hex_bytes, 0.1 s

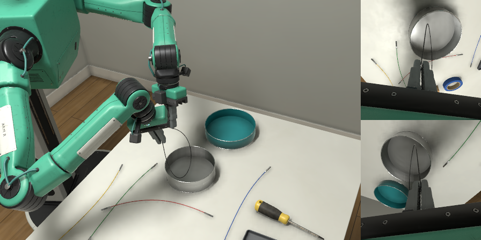R -128 769 850, 22 95 21, -97 22 4, 4. L -97 770 920, -1 95 -30, 69 -21 -69, 4. Camera 1706, -6 64 77, 100 9 0

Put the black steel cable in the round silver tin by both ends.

8297E789D79A7BB8D4FFF82B8188A58447B672DFFF
